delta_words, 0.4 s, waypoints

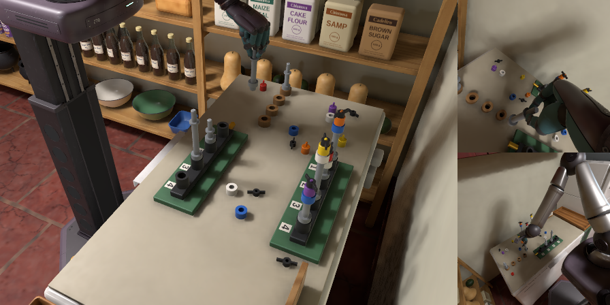R 67 495 963, 3 100 -1, 90 -3 -44, 0, tips 15 36 124, 16 58 125, 7 44 64, -10 41 57, -22 41 51. Base. Camera 739, 0 66 75, 100 0 0

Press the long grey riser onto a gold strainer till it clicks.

R left 70 down 12 near 81 tipaway 0 close 1t501509497i502491497m500500499r500501499l500500500 B499500500
